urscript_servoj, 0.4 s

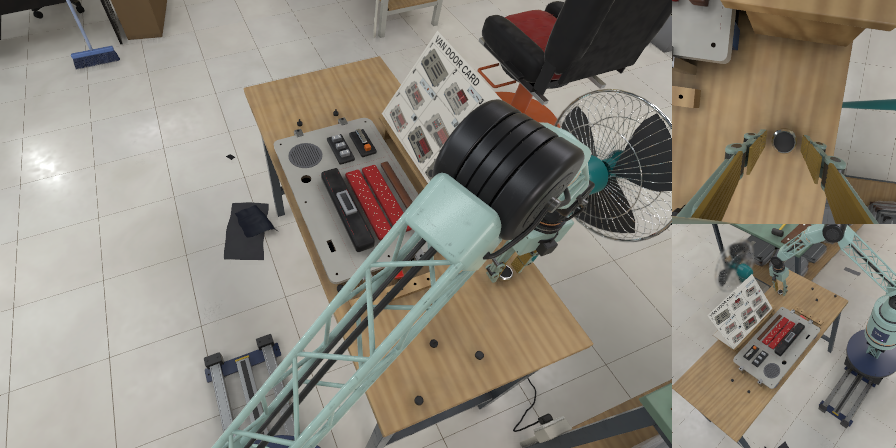R joints 71 45 91 0 44 -71, 301 -803 37, 0 0 -100, 0 -100 0, 68. Torso joints 30. Base. Camera -38 -177 1036, 53 -21 -82, -36 -93 0
servoj([1.2441, 0.7865, 1.5948, -0.0025, 0.7628, -1.2407])
rq_move(156)
set_torso([0.030])
set_base([0.000, 0.000, 0.0000])

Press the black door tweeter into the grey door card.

servoj([1.2433, 0.7861, 1.5969, -0.0053, 0.7594, -1.2420])
rq_move(204)
